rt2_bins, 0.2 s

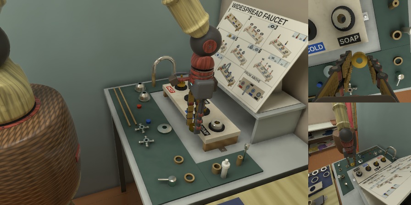R 589 9 105, -1 1 -100, 4 -100 -1, 34. Camera 398 -597 599, 8 83 -55, 100 -10 -1

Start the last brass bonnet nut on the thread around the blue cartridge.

0 132 136 133 127 128 158 199
